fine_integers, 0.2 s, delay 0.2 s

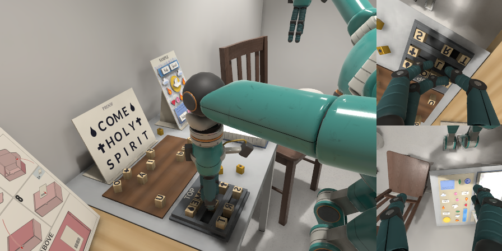R 328 -216 1043, 0 0 -100, 0 100 0, 126, tips 0 -75 146, 12 74 147, -12 74 147. L 370 456 828, -1 -7 -100, -43 90 -6, 7, tips 0 20 146, 12 -19 147, -12 11 130. Base. Camera 195 842 1223, 43 -77 -47, -88 -47 -4
32758,-21591,104346,5,31402,-29,12610,0,-7490,14558,1152,7364,14673,-1151,7364,14673,36952,45594,82775,6924,-30404,1093,687,0,1959,14588,1152,-1949,14655,-1151,1073,12980,0,0,0

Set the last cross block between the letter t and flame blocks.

32778,-21583,104313,4,31402,-29,12610,0,-7487,14560,1151,7360,14675,-1152,7360,14675,42008,45200,83980,3457,-30975,841,658,0,1954,14593,1152,-1965,14649,-1152,1086,12981,-10,-11,0
